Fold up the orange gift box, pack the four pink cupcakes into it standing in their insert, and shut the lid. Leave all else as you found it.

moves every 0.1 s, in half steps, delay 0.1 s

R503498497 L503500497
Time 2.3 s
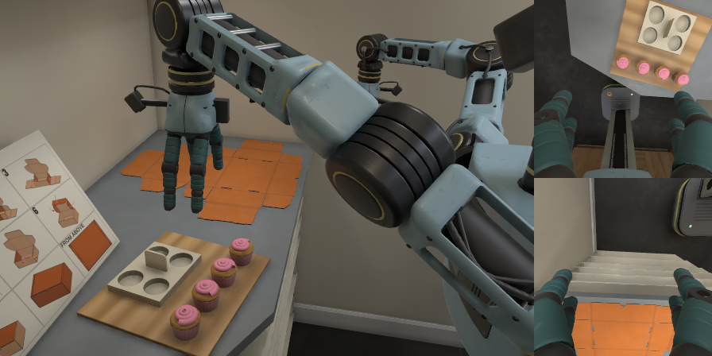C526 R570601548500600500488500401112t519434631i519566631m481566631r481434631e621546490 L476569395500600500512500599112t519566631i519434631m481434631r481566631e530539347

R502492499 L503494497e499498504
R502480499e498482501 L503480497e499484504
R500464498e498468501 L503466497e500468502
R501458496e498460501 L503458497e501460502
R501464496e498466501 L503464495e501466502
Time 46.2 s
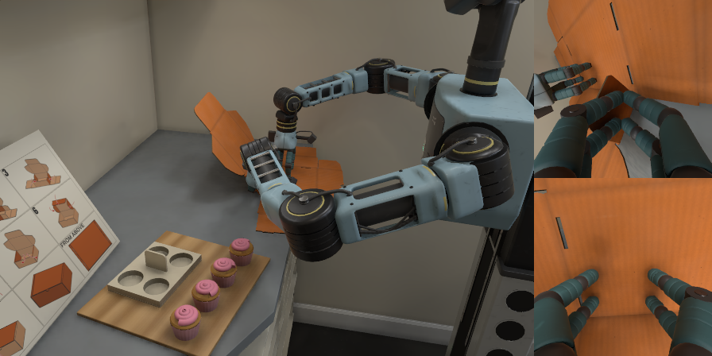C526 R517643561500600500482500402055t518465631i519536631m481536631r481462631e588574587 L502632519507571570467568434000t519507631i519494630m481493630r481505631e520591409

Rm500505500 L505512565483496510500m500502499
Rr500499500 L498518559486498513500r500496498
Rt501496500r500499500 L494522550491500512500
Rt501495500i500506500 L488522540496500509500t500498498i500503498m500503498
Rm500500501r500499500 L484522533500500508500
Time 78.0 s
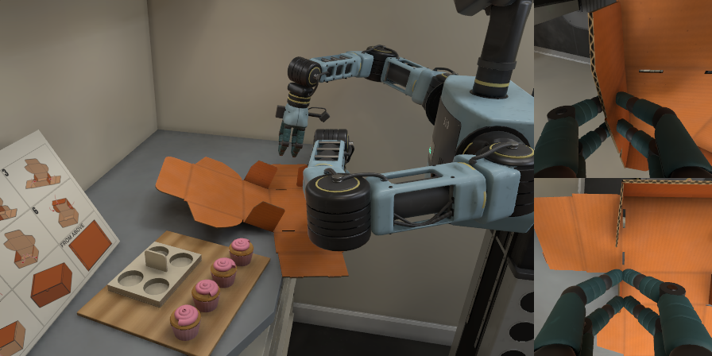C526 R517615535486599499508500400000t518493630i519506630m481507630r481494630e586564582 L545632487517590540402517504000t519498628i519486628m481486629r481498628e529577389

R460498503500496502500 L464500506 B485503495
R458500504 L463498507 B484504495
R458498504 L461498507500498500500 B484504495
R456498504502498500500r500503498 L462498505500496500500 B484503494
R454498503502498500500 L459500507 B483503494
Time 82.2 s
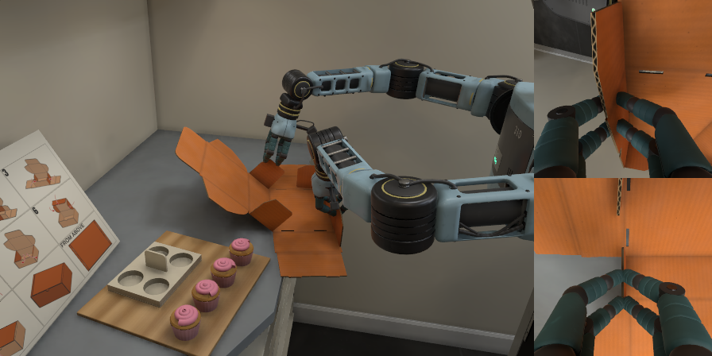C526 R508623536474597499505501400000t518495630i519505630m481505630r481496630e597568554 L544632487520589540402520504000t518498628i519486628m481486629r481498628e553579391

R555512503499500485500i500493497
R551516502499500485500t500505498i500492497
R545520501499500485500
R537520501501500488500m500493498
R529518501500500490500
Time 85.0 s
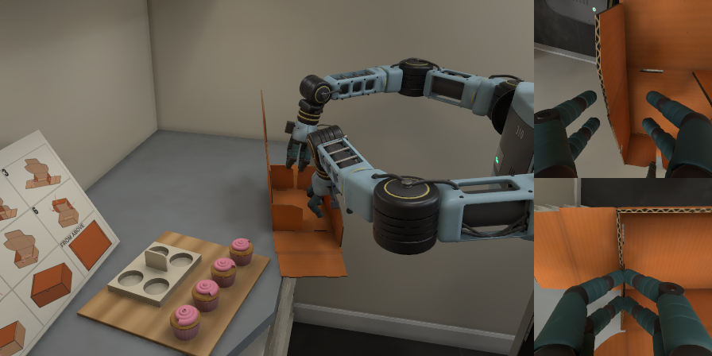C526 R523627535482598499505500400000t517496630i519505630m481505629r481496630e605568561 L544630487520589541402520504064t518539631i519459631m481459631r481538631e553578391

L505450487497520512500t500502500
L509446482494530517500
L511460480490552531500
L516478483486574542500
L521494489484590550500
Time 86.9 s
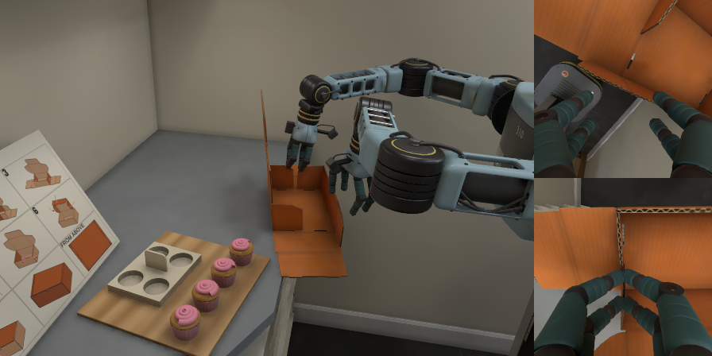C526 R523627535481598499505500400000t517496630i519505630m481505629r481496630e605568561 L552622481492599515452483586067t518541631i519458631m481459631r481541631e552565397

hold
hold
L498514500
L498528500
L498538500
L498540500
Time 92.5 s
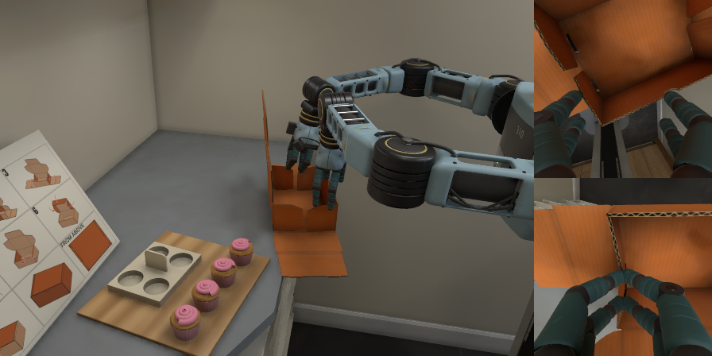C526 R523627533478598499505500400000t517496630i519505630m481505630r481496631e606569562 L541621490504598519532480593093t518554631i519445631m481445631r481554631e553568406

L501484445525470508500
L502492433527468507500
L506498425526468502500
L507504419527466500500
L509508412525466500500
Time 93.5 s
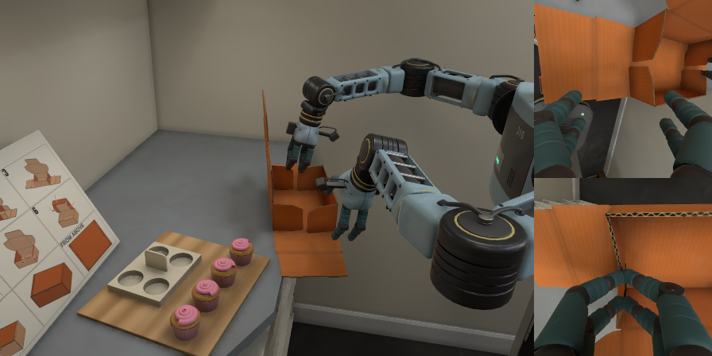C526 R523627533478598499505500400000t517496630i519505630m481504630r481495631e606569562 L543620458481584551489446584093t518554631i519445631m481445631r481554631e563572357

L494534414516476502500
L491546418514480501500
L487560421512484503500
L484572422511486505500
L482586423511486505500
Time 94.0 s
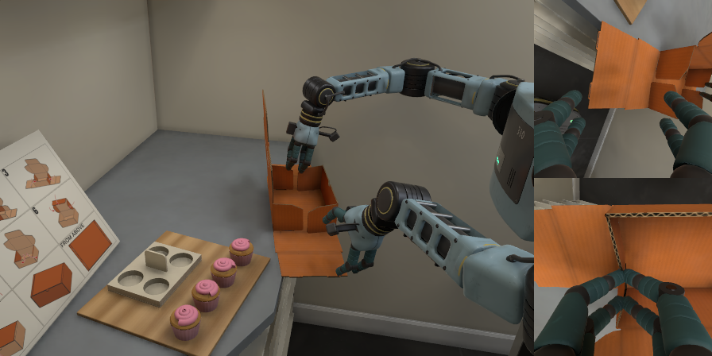C526 R523627533478598499505500400000t517496630i519505630m481505630r481495631e606569562 L542629439471576557478436574093t518554631i519445631m481445631r481554631e581575338

L479598425513486505500
L475608426513486505500
L472616427513486505500
L477600441509488504500
L486562464
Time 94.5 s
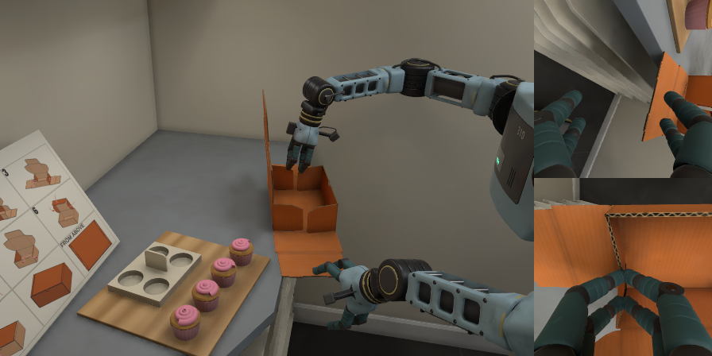C526 R523627533478598499505500400000t517496630i519505630m481504630r481495631e606569562 L536652422461568561473428564093t518554631i519445631m481445631r481554631e593578331

L495528486
hold
hold
hold
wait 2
L499498506
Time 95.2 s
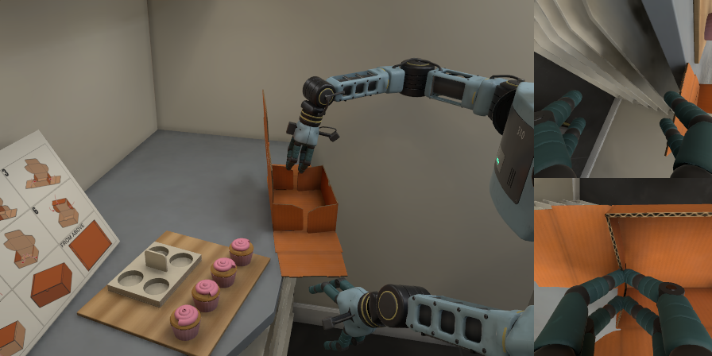C526 R523627533478598499505500400000t517496630i519505630m481505630r481495631e606569562 L536656420460568561473427563093t518554631i519445631m481445631r481554631e593578332

L501498506
hold
hold
L499500504
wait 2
L498534508
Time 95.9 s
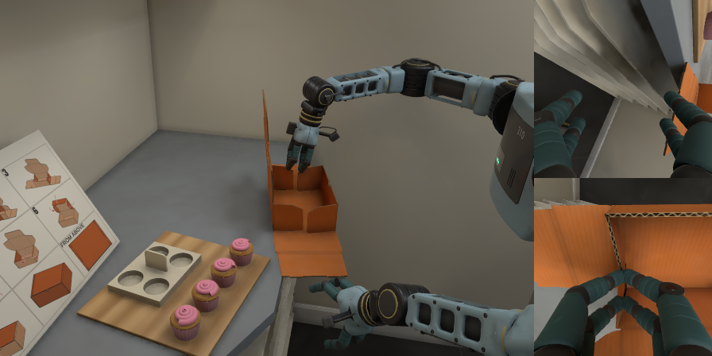C526 R523627533478598499505500400000t517496630i519505630m481504630r481495631e606569562 L536655420460568561472427563093t518554631i519445631m481445631r481554631e592579332

L498562516
L495564528
L490544539
L486522550
L481508553
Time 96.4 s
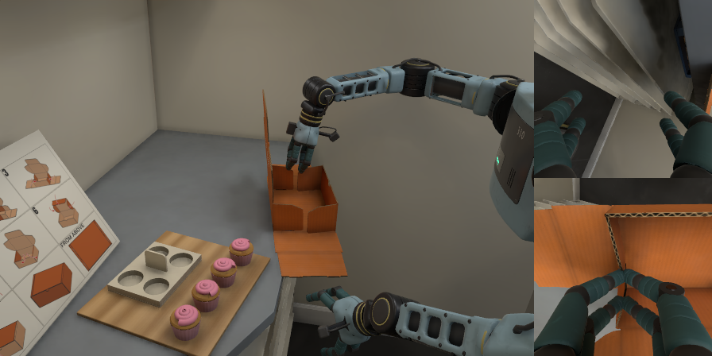C526 R523627533478598499505500400000t517496630i519505630m481504630r481495631e606569562 L534665425460568561473427563093t518554631i519445631m481445631r481554631e587586336

L484490539
L491474520498498500500
L497450503
L500432498496498499500
L500420500
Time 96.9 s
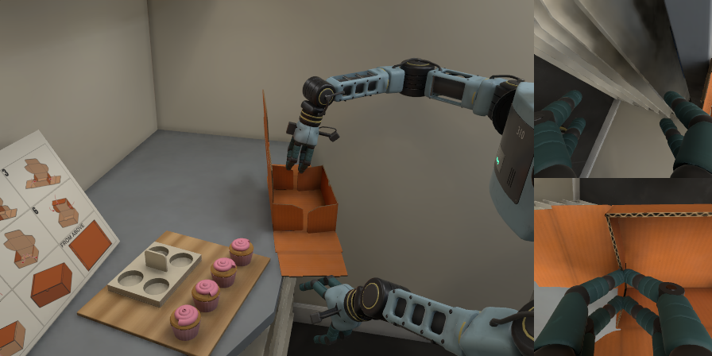C526 R523627533478598499505500400000t517496630i519505630m481504630r481495631e606569562 L532662430460568561472428563093t518554631i519445631m481445631r481554631e584587338

L498414508494500499500
L496410517491508496500
L492406525487516493500
L489404534483526492500
L486404542482530491500r500501499
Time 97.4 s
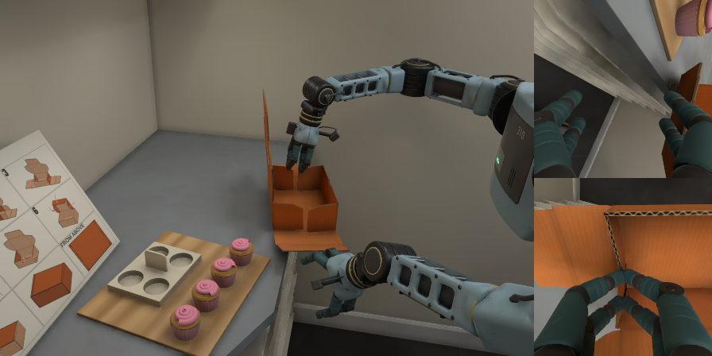C526 R523627533478598499505500400000t518496630i519505630m481504630r481495631e606569562 L532644431462572558472431567093t518554631i519445631m481445631r481554632e585580336

L485408554479534493500
L483410562477534492500r500502499
L484416572475534494500r500503499
L483422578474532498500r500504499
L485430585473528502500r500504499
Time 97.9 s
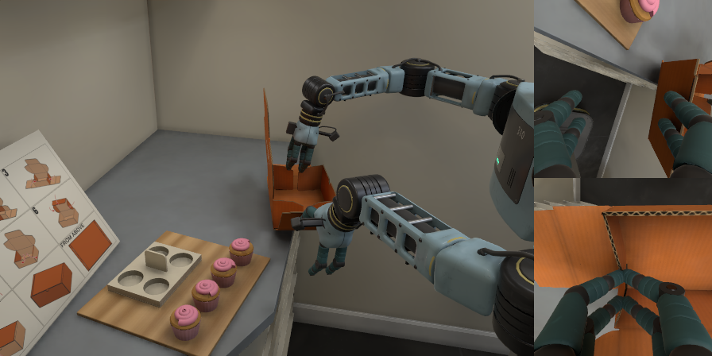C526 R523627533478598499505501400000t518496630i519505630m481504630r481495631e606569562 L528623442481583552488446583093t518554631i519445631m481445631r481553631e570575348

L486438589474524504500
L490450590478514505500
L493462587484506506500r500503500
L499476578490498508500
L502488568494494509500i500501500m500499500r500500501e477482562
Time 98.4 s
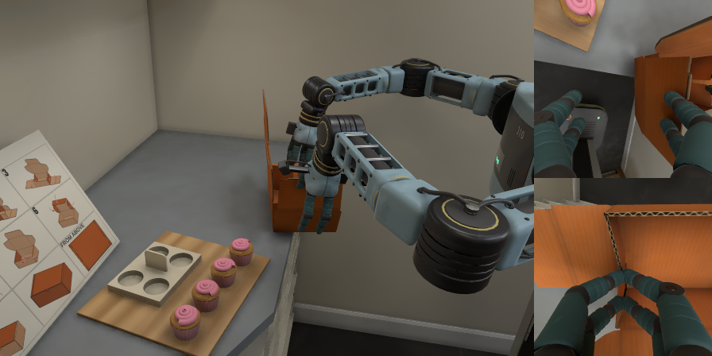C526 R523627533478598499505500400000t518496630i519505630m481504630r481495631e606569562 L526612460485591540500460592093t518554631i519445631m481445631r481555631e557570368

L505498557500490510500t500499500m500502500e485488544
L505506548506486510500m500500499e491496527
L506514543512486511500t500494501i500509501m500508501r500492501e494506517
L505518540514488512500t500488501i500519502m500517502r500482501e496508516
L503524540514492512500t500481500i500529499m500528500r500471499
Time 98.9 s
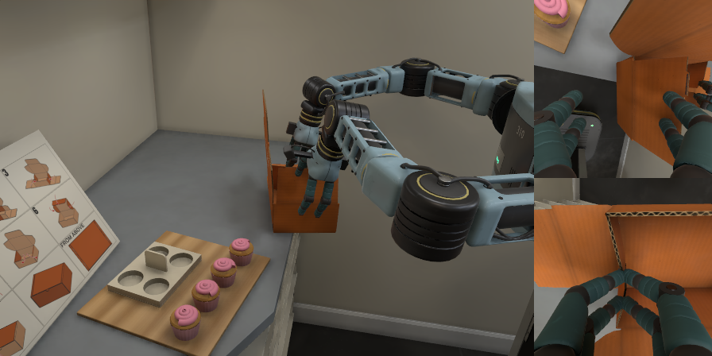C526 R523627533478598499505500400000t518496630i519506630m481504630r481495631e606568562 L526612471476588540496458591084t518550632i519450632m481449632r481550632e555569375

L501526539514494510500t500484499r500477498
L499528537514494510500t500508499i500488498m500490498r500514498
L500530535514494510500t500504500i500489500m500491499r500516499
L500532535514494510500t500509500i500484500m500485499r500527499
L502534533512496509500t500501499i500495499m500496499r500519498
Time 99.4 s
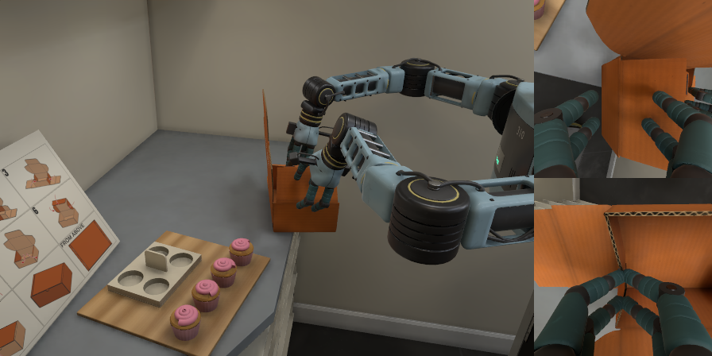C526 R523627533478598499505500400000t518496630i519505630m481504630r481495631e606569562 L526617477468583546495450586066t518543632i519461632m481460632r481535631e554572377

L501534531510496509500r500515498
L500534527508494510500t500496500i500503500m500503500r500499500
L499530522502494509500t500491500i500514499m500514499r500482501
L498528518496496507500t500481498i500529496m500529496r500465498
L497526514490496506500t500471493i500543487m500543487r500450488
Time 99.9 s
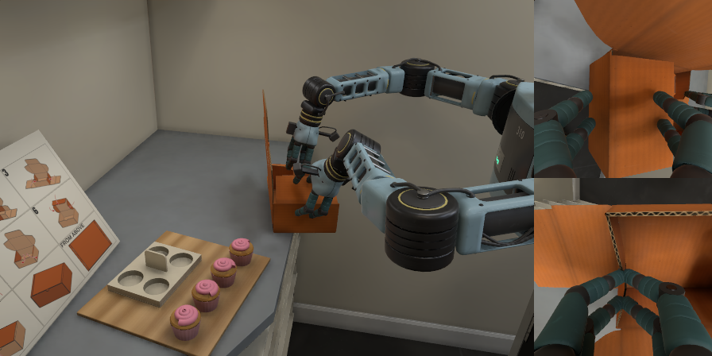C526 R523627533478598499505500400000t518497630i519506630m481504630r481495631e606569562 L526624483460577550495443582057t518537631i519464631m481464631r481544631e554577380

L497524512484496504500t500474492i500537485m500538485r500456485
L495524513480496505500t500511502i500483503m500488502r500511502
L495524513474496504500t500516506i500473509m500482505r500519506
L493530513466498504500t500517505i500470508m500477505r500524506
L491530510459498507500t500503501i500490502m500493501r500513502
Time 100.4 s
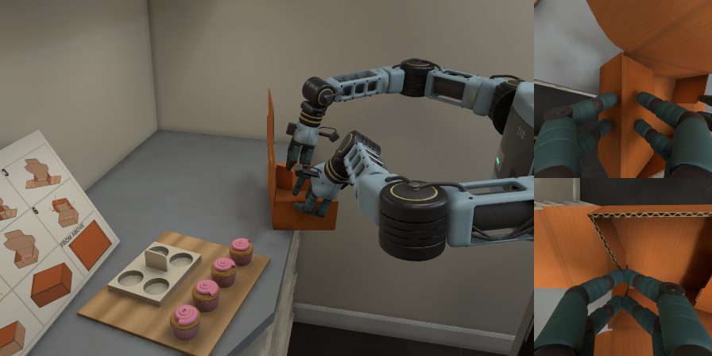C526 R523627533479598499505500400000t518496630i519505630m481505630r481493632e606569562 L525629485457581539495454589038t519529631i519474630m481471631r481530631e553576389

L492528506458496510500i500499500m500502500r500505501
L491528504460496513500t500495500i500505500m500505499r500505499
L489524502463494516500i500505500m500505499r500502499
L488520499467496519500t500501500i500505500m500505499r500502499
L488514497473496516500t500501500i500505500m500505500
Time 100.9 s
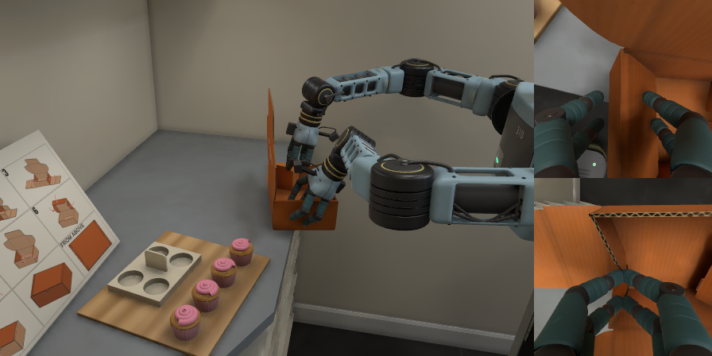C526 R523627533479598499505500400000t518496630i519505630m481505630r481493632e606569562 L523634485450585515495480598041t519529631i519472631m481470631r481543631e553574403

L491510496478498513500i500505500m500504500
L493508494483498510500i500505500m500504500r500499500
L494506492485498511500i500505500m500504500
L492506492487498511500t500499500i500505500m500504500
L492506490487498511500i500505500m500504500
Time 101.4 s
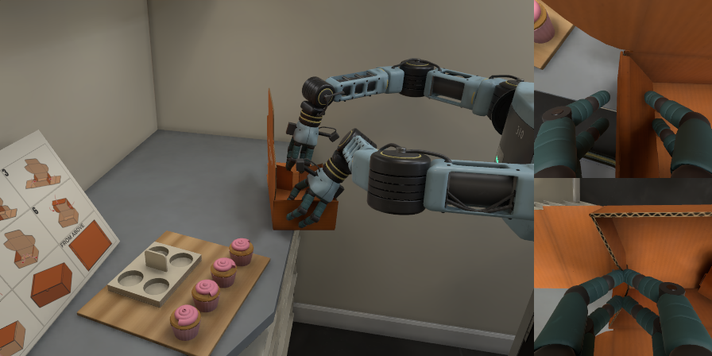C526 R523627533479598499505500400000t518496630i519505630m481505630r481493632e606569562 L521636484442582503495493600037t519531631i519478631m481476631r481544631e554574408

L489506487490500508500t500499500i500505500m500504500
L487506485491500504500t500499500i500505500m500504500
Lt500499500i500505500m500504500
Lt500499500i500505500m500504500
Lt500499500i500505500m500504500
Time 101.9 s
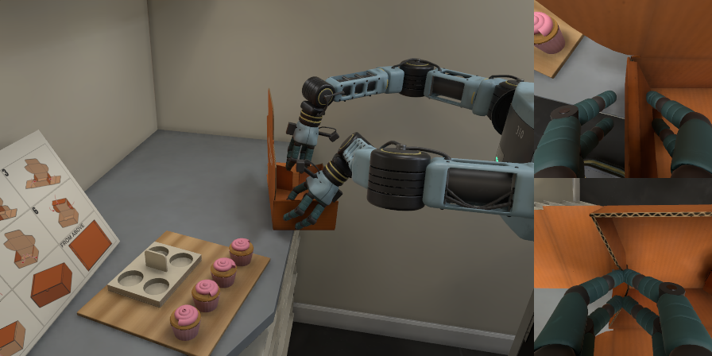C526 R523627533479598499505500400000t518496630i519505630m481505630r481493632e606569562 L520637482438579497495500600032t518533631i519486631m481481631r481544631e554573410

Lt500499500i500505500m500504500
Lt500499500i500505500m500504500
Lt500499500i500505500m500504500
Li500505500m500504500
Lt500499500m500504500
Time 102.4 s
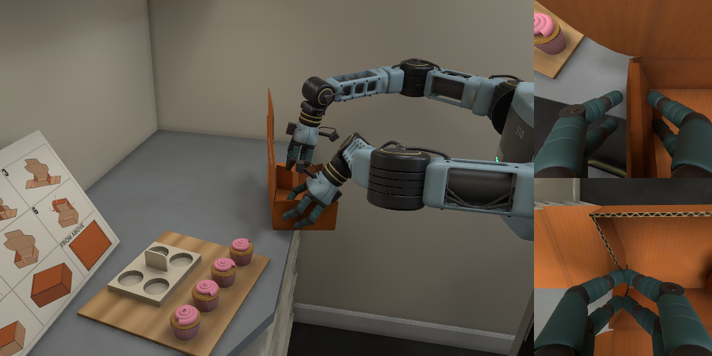C526 R523627533479598499505500400000t518496630i519505630m481505630r481493632e606569562 L519637481438578496495501600025t518534631i519493631m481488631r481544631e554573410

Lt500497499i500474500m500479500r500486500
Lr500484500
Lm500482500r500483500
Lt500498500r500485499
Lr500485499
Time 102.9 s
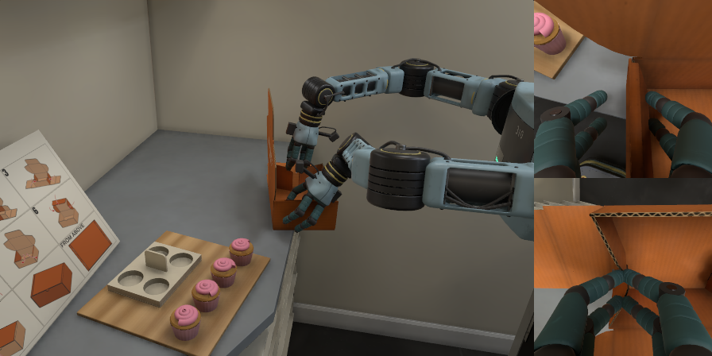C526 R523627534479598499505500400000t518496630i519505630m481505630r481493632e606569562 L519637482438579496495500600044t518532631i519472632m481471631r481538631e554573410

Lt500500501i500498500r500484498
Lt500495501i500505500m500505500r500497500
Lt500495500r500500499
Lt500500499i500505500m500505500
Li500505500m500505500r500500499
Li500506500m500505500
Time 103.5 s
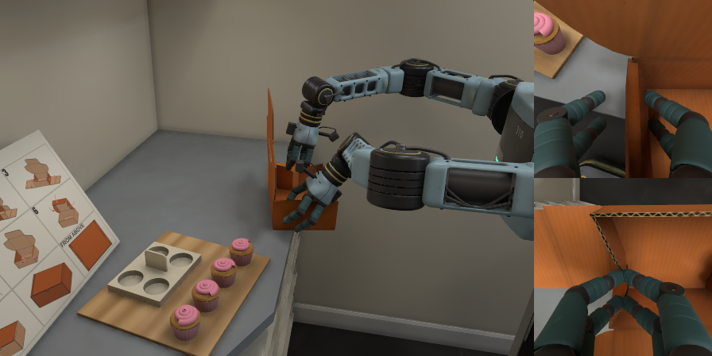C526 R523627534478598499505500400000t518496630i519505630m481505630r481493632e606569562 L519637481438579496494500600042t518532631i519473631m481473631r481539631e554573410

Lt500500501i500506500m500505500r500499500
Li500506500m500505500r500499500
Li500506500m500505500
Lt500499500i500506500m500505500
Li500506500m500505500r500499500
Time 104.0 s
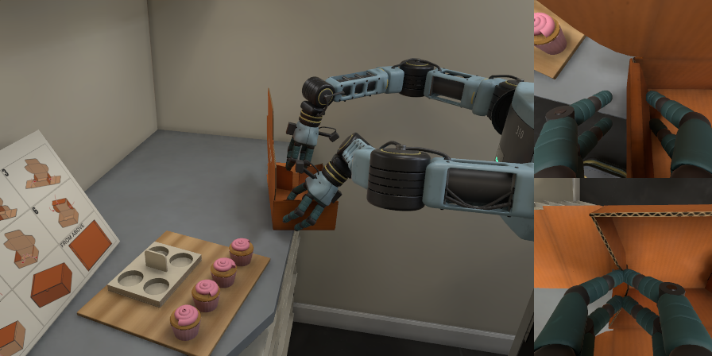C526 R523627533479598499505500400000t518496630i519505630m481505630r481493632e606569562 L519637481438579496494500600035t518533632i519482631m481480631r481541631e554573410

Li500506500m500505500
Li500506500m500505500
Li500506500m500505500
Li500506500m500505500
Li500506500m500505500
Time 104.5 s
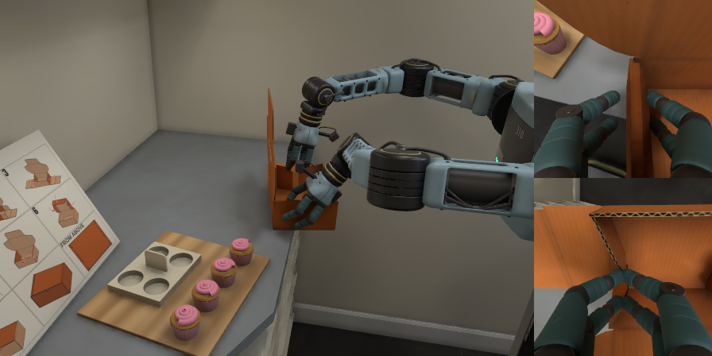C526 R523627533479598499505500400000t518496630i519505630m481505630r481493632e606569562 L519637481438579496494500600026t518533632i519491631m481488631r481541631e554573410

Lm500505500
Lm500505500
Lt500493498i500509496m500508496r500490500
Lt500482495i500523486m500522487r500472495
Lt500477493i500527480m500526482r500464491
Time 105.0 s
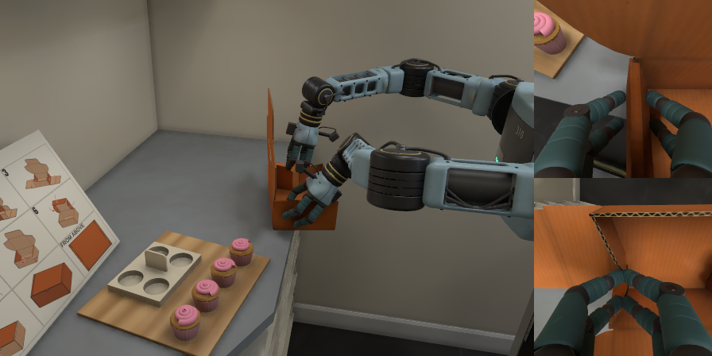C526 R523627533479598499505500400000t518496630i519505630m481505630r481493632e606569562 L519637481438579496495500600019t518532631i519497631m481495631r481540631e554573410

Lt500476492i500529477m500525481r500462488
Lt500475491i500533473m500528478r500459486
L500498502500500500500t500476490i500533469m500529474r500466485
L500498502t500479492i500530473m500525478r500473489
Lt500482494i500527478m500522483r500478492
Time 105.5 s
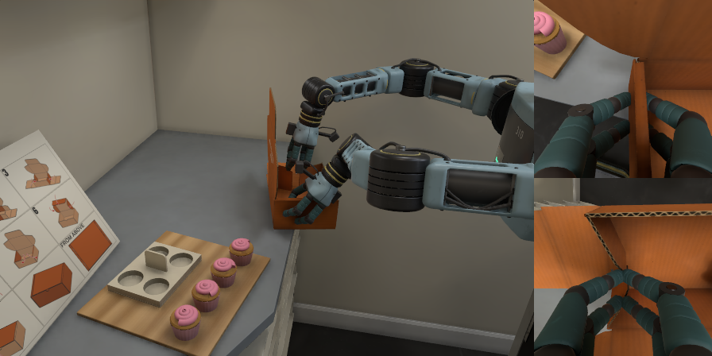C526 R523627533479598499505500400000t518495630i519505630m481505630r481493632e606569562 L519637481438579496494500600003t519522628i519504627m481503626r481523629e554573410

Lt500484495i500524481m500519486r500482494
R501518504 Lt500480492i500529474m500524479r500474489
R502516517 Lt500476490i500532470m500527475r500469486
R501516529 Lt500481493i500527477m500522482r500477491
R501516537 Lt500484495i500523481m500519486r500481493
R501514539
R500506533 Li500523482
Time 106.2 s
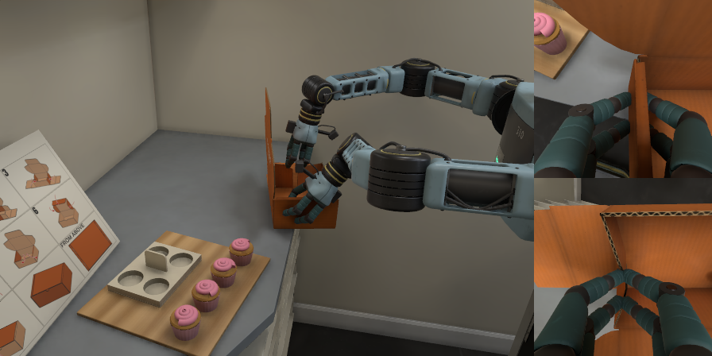C526 R523627538478598499505500400000t518496630i519505630m481503629r481494632e607569563 L519637481438579497494500600003t519523629i519504627m481503626r481523629e554573410

R501496523t501502499i500495498m500496499r500507497 L498502501
R502478515499498498500t500501500i500499500m500499500r500503499 L486500499500508500500t500482494i500525480m500521484r500478492
R504458507498492500500t500499500i500501500m500501500r500499500 L472500495500516500500t500479492i500528475m500524480r500474489
R512440495498480500500t500489500i500512500m500512500r500489499 L464498489500520500500t500480492i500528476m500523481
R522430479496468499500t500477500i500523500m500525501r500479499e509472504 L460498486500522500500t500484495i500523482m500518487r500480493
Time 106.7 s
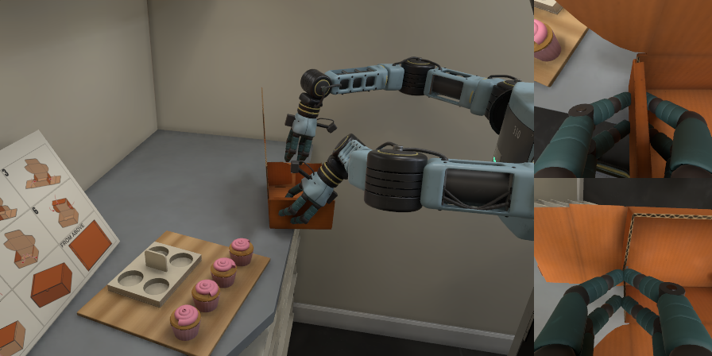C526 R523623542479598498508499400000t518494631i519507631m481505630r481491633e608568564 L516637481438579500500500600003t519523629i519504627m481504626r481523629e554573408

R534428463496460501500t501468500i500533500m500535501r500469499 L456498485500522500500t500483494i500525479m500520485r500478491
R540432454494458501500t501463500i500538500m500540501r500464499 L456498487500524500500t500479492i500528475m500523481r500473488
R531452464496470499500t500473500r500472499 L456498487500524500500t500476490i500531471m500526477r500468485
R520474478497482497500i500517499 L456498487500524500500t500475489i500532469m500528475r500466483
L456498487500524500500i500532468m500527475r500466482
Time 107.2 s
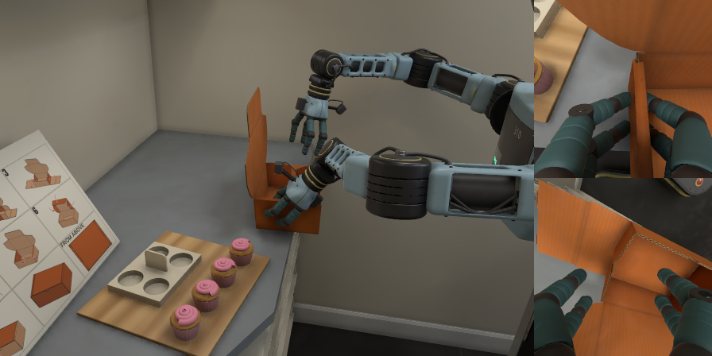C526 R529610535480597490532497405085t519448632i519550632m481550632r481450632e612563566 L507637479439579510517500599002t519522629i519504627m481504626r481523629e553572401

L454498487500524500500
R501498496500500500500 L455498489500524500500
L456498487500522502500
R502498499 L457498490500524502500
L458498488500522502500
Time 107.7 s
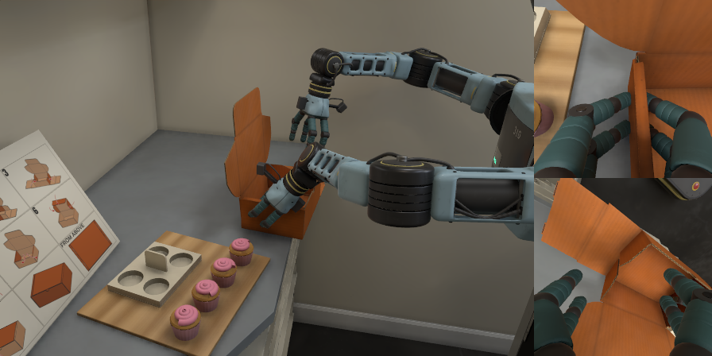C526 R529609534481598489534496406092t518446632i519554631m481554631r481446631e612563566 L497637477442579520533500594002t519522628i519504627m481504626r481523629e552572396

R502500499 L471500491500516500500
hold
Li500532469m500526476
L500498498
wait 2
R511498505501486506500 L502500499495496503500t500481492i500526478m500520484r500473487
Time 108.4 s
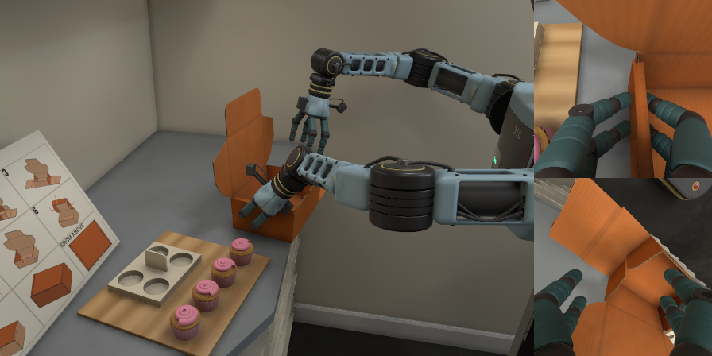C526 R529609534481598489534496406092t518446632i519554631m481554631r481446631e612563566 L492637476444579525541500591002t519522628i519504627m481504626r481523629e552573394

R520500511502472511500 L502500500488492505500t500487496i500519486m500513491r500481492
R527500517502460515500 L503498503484488506500t500492498i500512492m500506496r500490496
R530502520502456515500 L503496503484486508500t500495500i500509495m500503499r500494498
R530504522502456515500 L503498503484484508500t500497500i500507496m500501500r500497499
R530504522502456515500 L502498500484486508500t500498500i500506497m501500500r500499500
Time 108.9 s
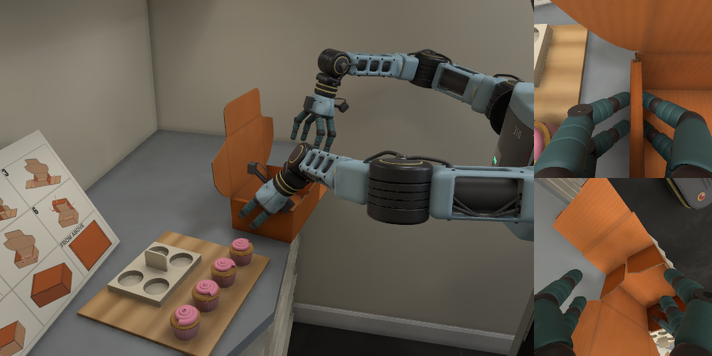C526 R533609537476596486551500414092t518446632i519554631m481554631r481446631e618564570 L492637477440579516536508593004t519523629i519502628m481502627r481524629e552572399

R530504522502456515500 L502502500490490508500i500505497r500501500
R528504521502456515500 L502506499t500501500i500503498m500498501r500504501
R528508521501456515500 L503510497501498506500t500502500i500501499m500497501r500507501
R528508521501456515500 L503512497t500497500i501507498m500503500r500499501
R529508524502456515500 L501512496502500507500i501508498m500507498r500496500
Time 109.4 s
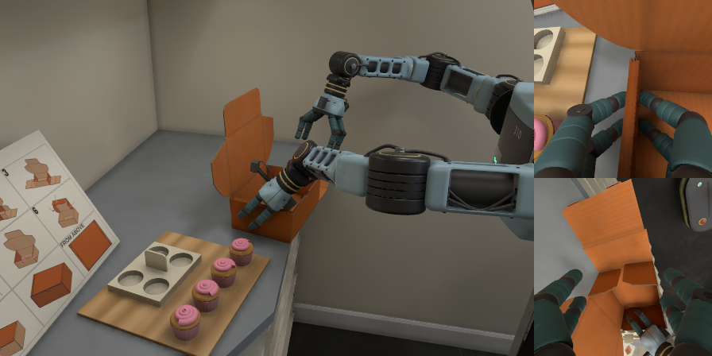C526 R538611542471593478576508435092t518446632i519554631m481554631r481446631e628567574 L492637477436576507529515594008t519525629i519501629m481500628r481528630e553572404

R529508524502456515500 L501514496t500495500i501508498r500494500
R527510525502456515500 Li501508497m500506498
R527512525502456515500 Li501507497
R525512525502458515500 Li501507496
R525512525502458515500 Li500508495
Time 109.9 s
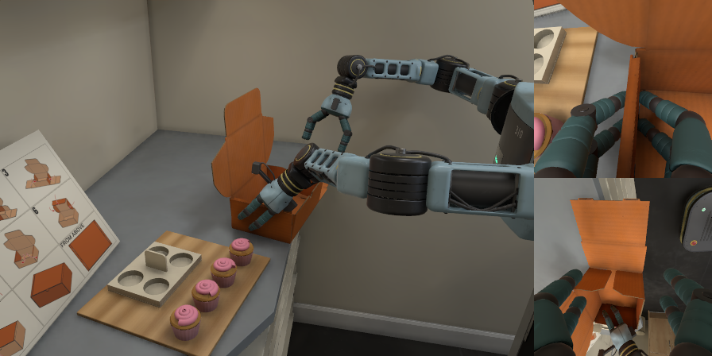C526 R544613547469590470591519463092t518446632i519554631m481554631r481446631e636569576 L492638477435575507528515595006t519524630i519502630m481502629r481525630e553573404

R526512527502456515500
R526512527502456515500
R528514528507462520500
R530516530510466527500
R533522533513470532500
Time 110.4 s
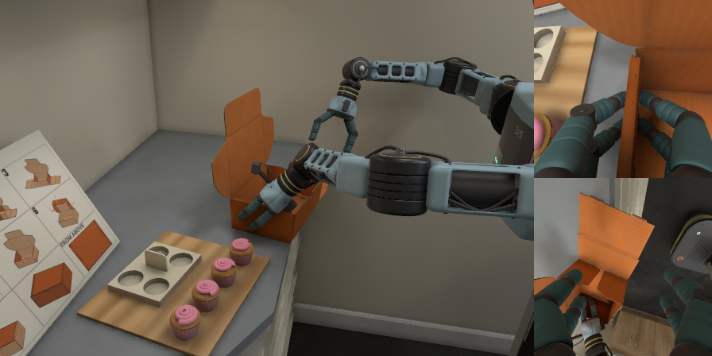C526 R550616553469587462595531493092t518446632i519554631m481554631r481446631e643571577 L492638477435576507528515595006t519524630i519502630m481502629r481525630e553573404

R534524537515470532500
R536530540515472532500
R536534540515472532500
R534538539514472534500
R532542539514470534500
